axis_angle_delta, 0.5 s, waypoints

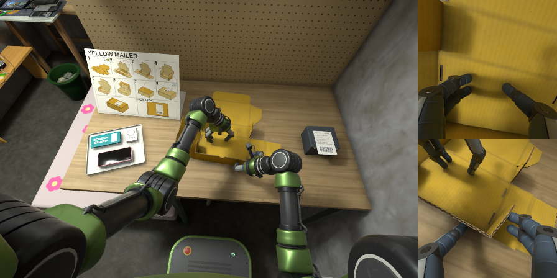R 473 -127 49, 55 11 -83, 44 -88 17, 66, tips 0 -42 146, 12 41 147, -12 40 147. L 589 -5 19, 1 0 -100, 4 -100 0, 50, tips 0 34 145, 12 -33 146, -12 -34 146. Base. Camera 95 4 829, 52 4 -85, 7 -100 0

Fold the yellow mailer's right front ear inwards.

right position: 1.1 5.6 0.0; rotation: -0.39 0.92 0.02 11.3; gripper: 6.6; thumb: 0.0 0.0 0.0; index: 0.0 -0.1 0.0; middle: 0.0 0.0 0.0
left position: -0.2 0.0 -1.3; rotation: -0.17 0.97 0.16 0.4; gripper: 5.2; thumb: 0.0 0.3 0.1; index: 0.0 0.1 0.1; middle: 0.0 0.1 0.1
base: 0.0 0.0 0.0
